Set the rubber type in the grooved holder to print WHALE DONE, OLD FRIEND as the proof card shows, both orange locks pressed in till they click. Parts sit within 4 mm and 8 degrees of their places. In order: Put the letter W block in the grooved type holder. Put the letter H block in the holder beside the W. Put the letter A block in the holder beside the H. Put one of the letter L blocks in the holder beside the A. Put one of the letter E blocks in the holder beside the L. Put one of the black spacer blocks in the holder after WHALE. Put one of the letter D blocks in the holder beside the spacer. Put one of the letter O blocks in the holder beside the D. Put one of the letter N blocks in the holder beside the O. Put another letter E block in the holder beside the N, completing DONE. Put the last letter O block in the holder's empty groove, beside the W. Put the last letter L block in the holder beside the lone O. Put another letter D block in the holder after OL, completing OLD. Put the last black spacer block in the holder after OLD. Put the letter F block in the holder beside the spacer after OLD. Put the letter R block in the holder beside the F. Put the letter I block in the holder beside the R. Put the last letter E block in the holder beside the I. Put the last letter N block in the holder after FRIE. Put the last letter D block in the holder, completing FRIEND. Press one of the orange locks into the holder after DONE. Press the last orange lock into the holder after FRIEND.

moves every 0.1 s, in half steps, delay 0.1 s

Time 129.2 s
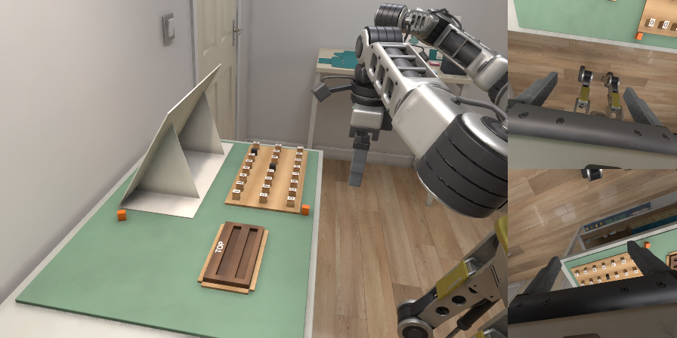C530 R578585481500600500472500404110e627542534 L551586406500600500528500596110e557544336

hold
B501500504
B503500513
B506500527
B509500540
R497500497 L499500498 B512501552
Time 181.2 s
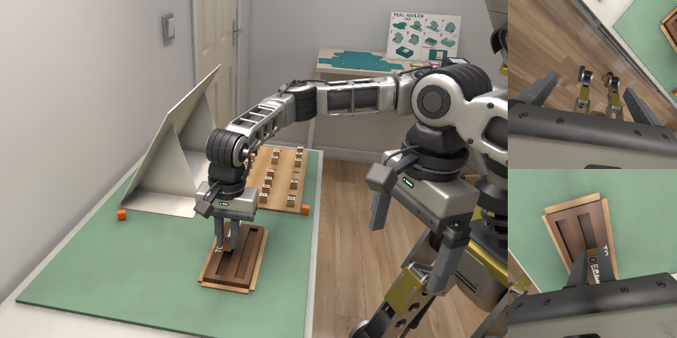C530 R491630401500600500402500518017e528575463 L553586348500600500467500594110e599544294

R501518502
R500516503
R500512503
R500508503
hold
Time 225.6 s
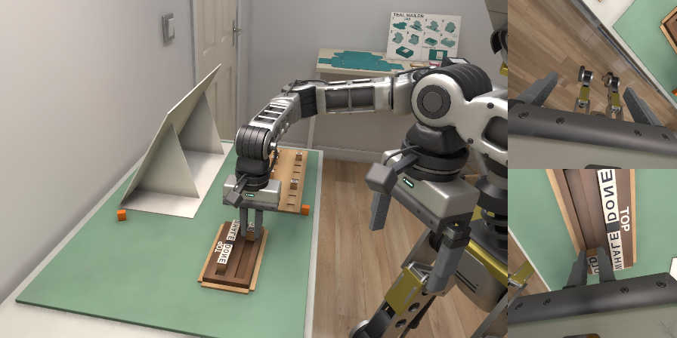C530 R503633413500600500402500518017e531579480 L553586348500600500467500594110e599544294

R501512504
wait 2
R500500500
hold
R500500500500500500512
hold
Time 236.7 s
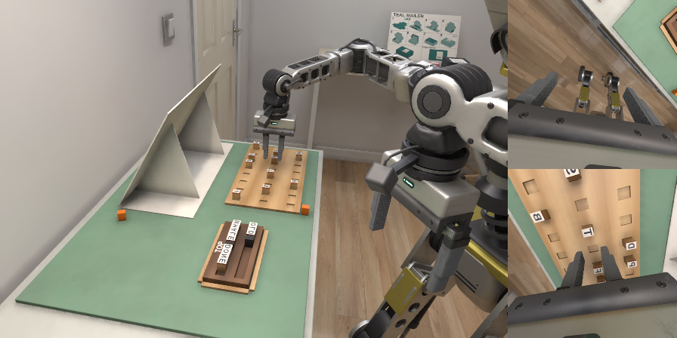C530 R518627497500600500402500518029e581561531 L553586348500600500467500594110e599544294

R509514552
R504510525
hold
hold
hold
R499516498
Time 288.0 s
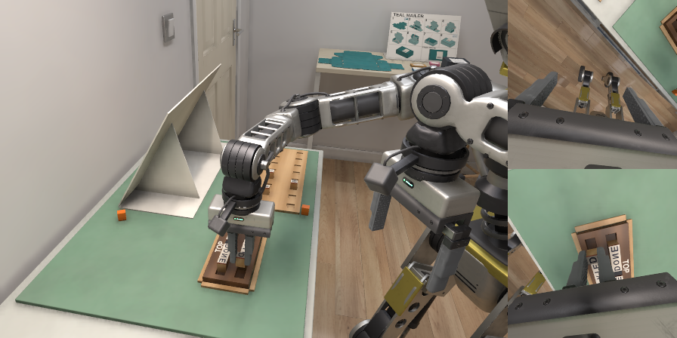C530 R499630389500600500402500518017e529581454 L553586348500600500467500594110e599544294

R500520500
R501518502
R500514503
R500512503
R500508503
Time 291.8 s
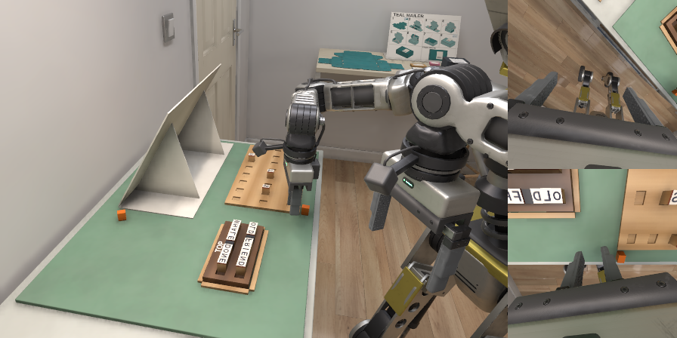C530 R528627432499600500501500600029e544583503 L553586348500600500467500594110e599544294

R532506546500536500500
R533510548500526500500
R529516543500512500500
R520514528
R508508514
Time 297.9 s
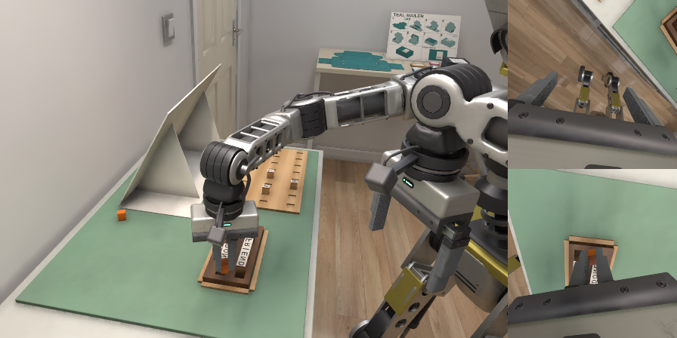C530 R492627382500600500403500475013e530576443 L553586348500600500467500594110e599544294

R507500484500462500500
R509500482499464498500
R510498484499464498500
R509498485500462500500
R509500485500462500500
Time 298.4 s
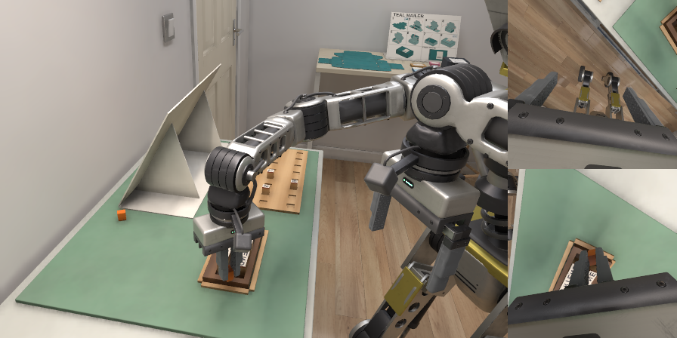C530 R494627377500600500417500444013e530575440 L553586348500600500467500594110e599544294

R510502484500462500500
R510500484500462500500
R509500485500464500500
R509502485500464500500
R509504485500462500500
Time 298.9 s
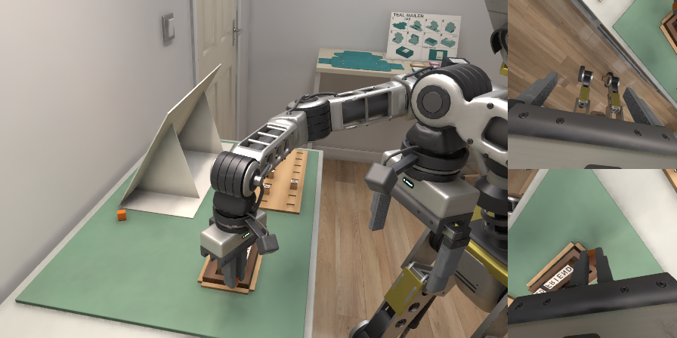C530 R497627373500600500442500419013e531574436 L553586348500600500467500594110e599544294

R507508487500462500500
R507514489500464500500
R505518493500464500500
R502520496500464500500
R502528499500474500500
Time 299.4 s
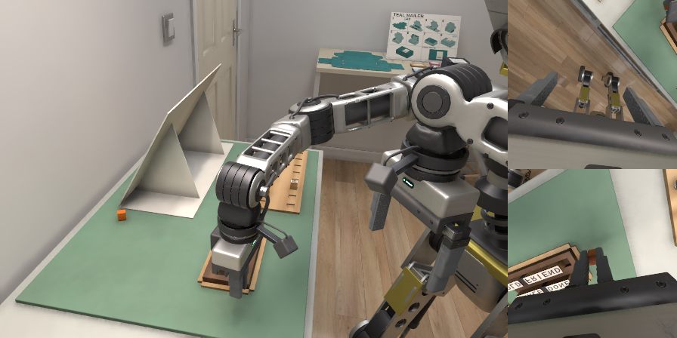C530 R498630371500600500473500404013e532576434 L553586348500600500467500594110e599544294

R500534500500486500500
R498526501500494500500
R498514501
R500506500
hold
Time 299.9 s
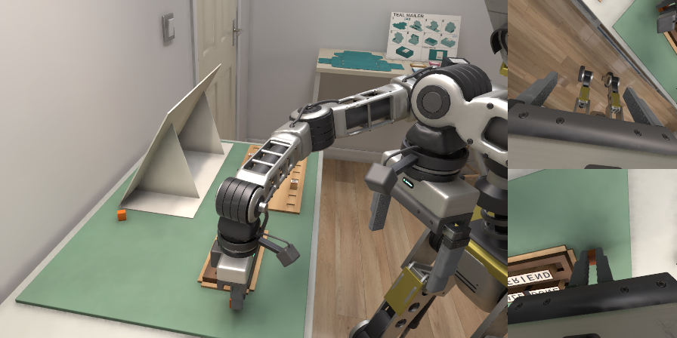C530 R498636371500600500483500401013e533578434 L553586348500600500467500594110e599544294

hold
R500500500500500500516
hold
hold
hold
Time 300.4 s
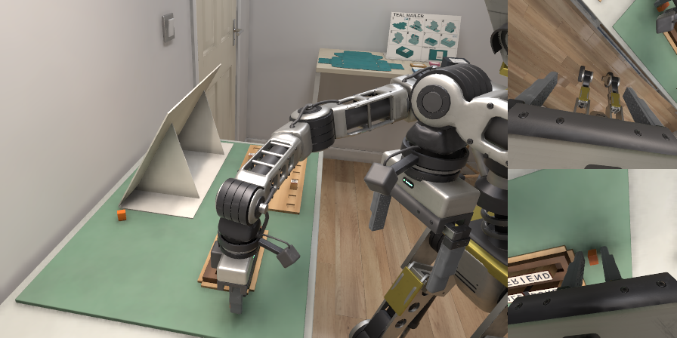C530 R498636370500600500483500401029e533578434 L553586348500600500467500594110e599544294

R500490500
R500472500
R500464500500506500500
R500472500500520500500
R499484498500532500500
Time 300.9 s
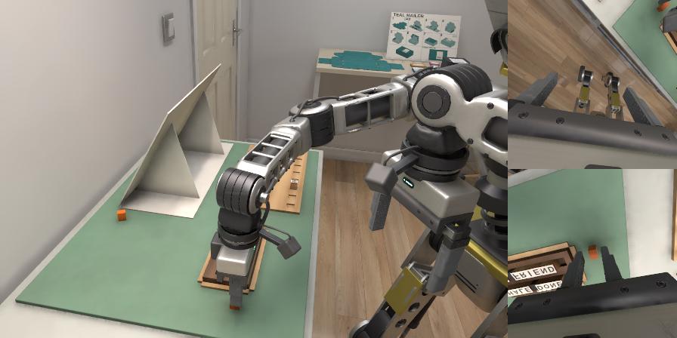C530 R498630371500600500476500403029e532575434 L553586348500600500467500594110e599544294

R500492500500536500500
R500496500500536500500
R500496500500536500500
R500496500500536500500
R500494500500536500500
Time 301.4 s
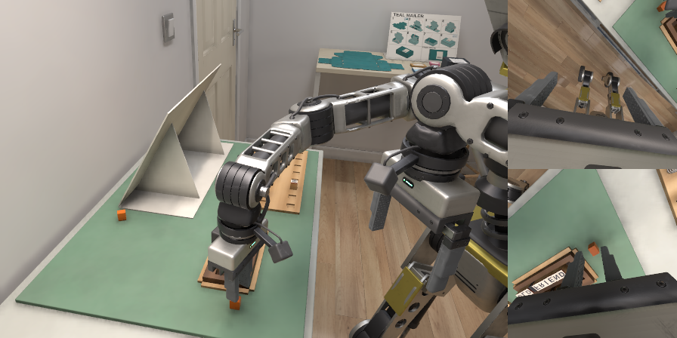C530 R498629370500600500446500416029e532575434 L553586348500600500467500594110e599544294

R500494500500536500500
R500496500500536500500
R499496498500536500500
R499496498500536500500
R499496498500536500500
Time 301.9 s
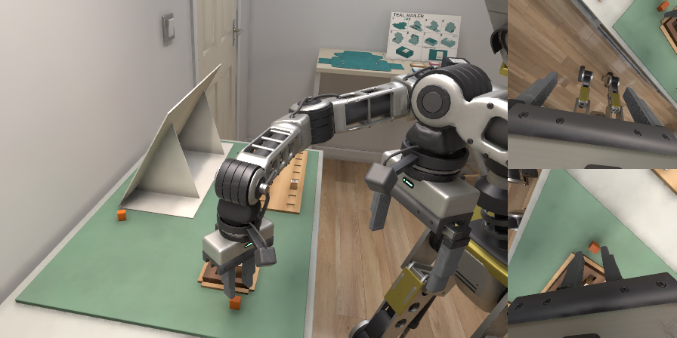C530 R498627370500600500421500439029e532574434 L553586348500600500467500594110e599544294

R498496501500536500500
R497496500500536500500
R497498500500536500500
R497500500500536500500
R497504500500536500500
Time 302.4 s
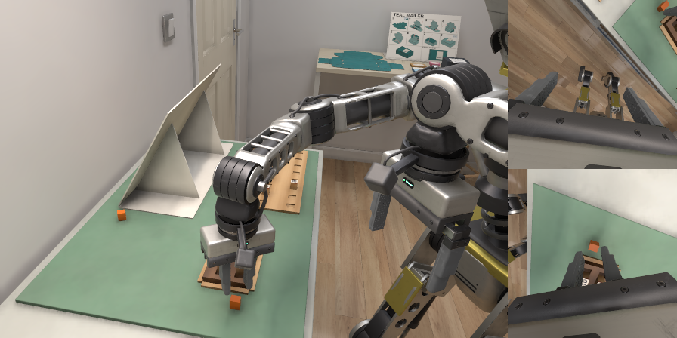C530 R498627370500600500405500469029e532574433 L553586348500600500467500594110e599544294

R499504498500536500500
R499504498501536502500
R499504498501536502500
R499506498500536500500e505514496
R499508498500534500500
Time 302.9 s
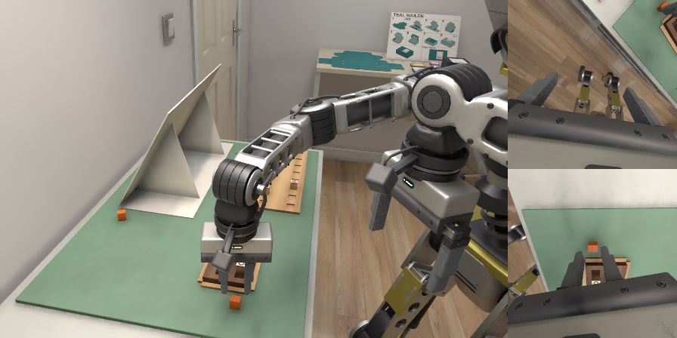C530 R497628370500600500400500502029e533576432 L553586348500600500467500594110e599544294

R497512500500530500500
R497510500500520500500
hold
R500500500500502500500
hold
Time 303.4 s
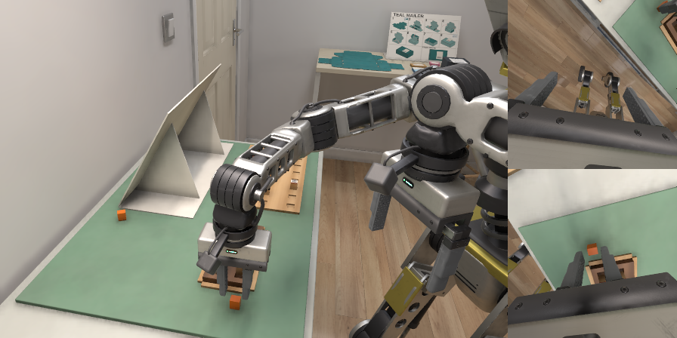C530 R497630370500600500402500518029e533577432 L553586348500600500467500594110e599544294

hold
R500518500
R500534500
R500534500
R500520500
R500510500
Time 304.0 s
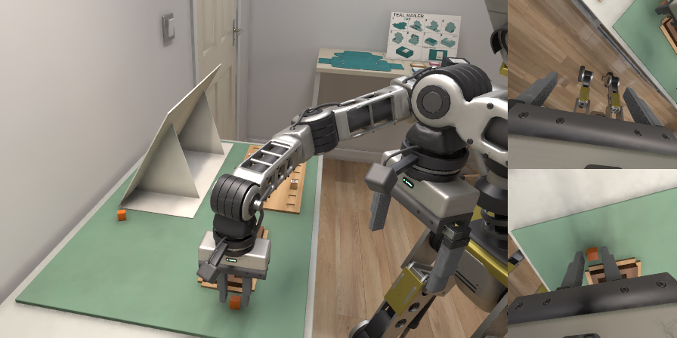C530 R497635370500600500402500518029e534580431 L553586348500600500467500594110e599544294

hold
hold
R500500500500500500471
hold
hold
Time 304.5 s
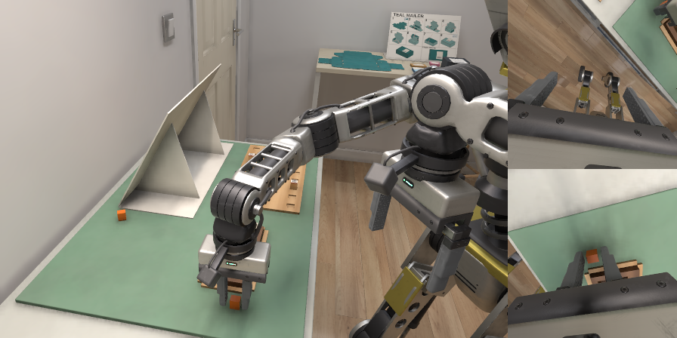C530 R497636370500600500402500517017e534580431 L553586348500600500467500594110e599544294

hold
R500496500
R500482500
R500462503
R493442516
R484436534
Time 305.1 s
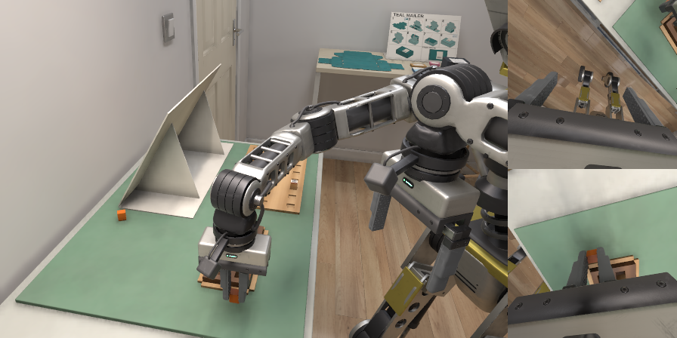C530 R496629371500600500402500517017e533577433 L553586348500600500467500594110e599544294

R472462558
R465496574
R470516565
R480518542
R491512520
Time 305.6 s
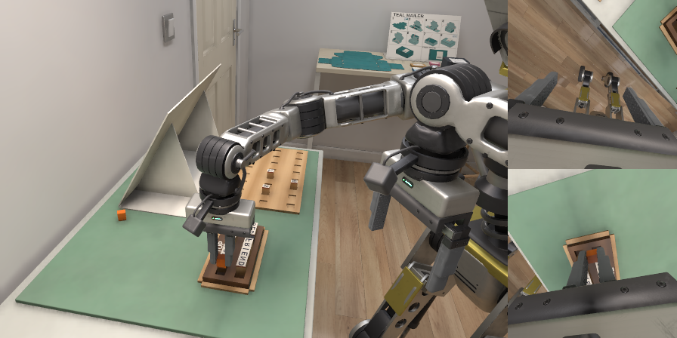C530 R489626386500600500402500518017e529576446 L553586348500600500467500594110e599544294

hold
hold
hold
R500510500
R500520500
R501524502
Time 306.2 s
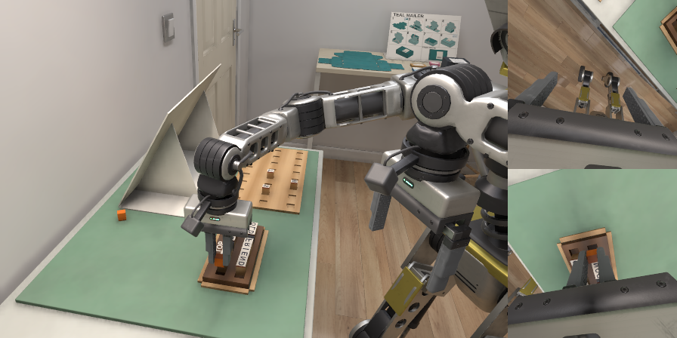C530 R489629387500600500402500518017e529577446 L553586348500600500467500594110e599544294

R501520502
R500518503
R498516501
R498514501
R500512500
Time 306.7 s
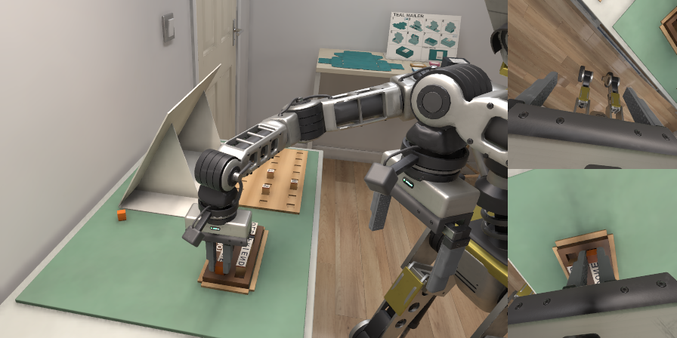C530 R489633387501600500402500517017e530579447 L553586348500600500467500594110e599544294

R500508500
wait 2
R500506500
R500510500
R500516500
R500518500
R500520500500500500500
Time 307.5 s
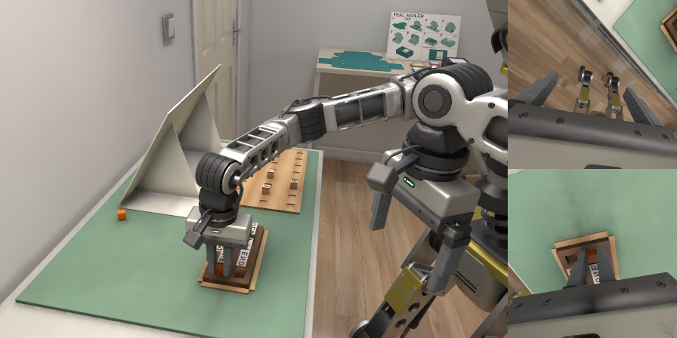C530 R489634387500600500402500518017e530580447 L553585348500600500467500594110e599544294

hold
hold
R500510500
R500502500500500500512
hold
R500500500
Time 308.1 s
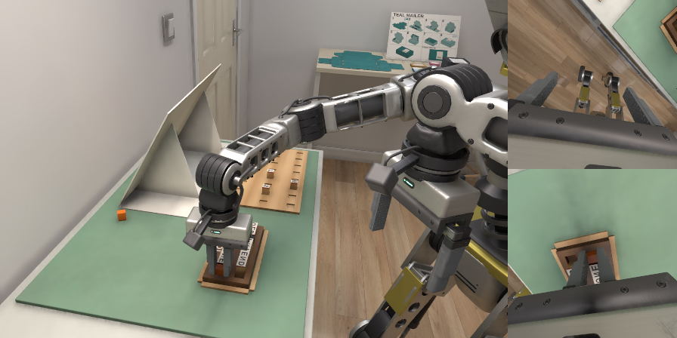C530 R489635387500600500402500517029e530580447 L553586348500600500467500594110e599544294

hold
R498496501
R498486501
R500472500
R502454499
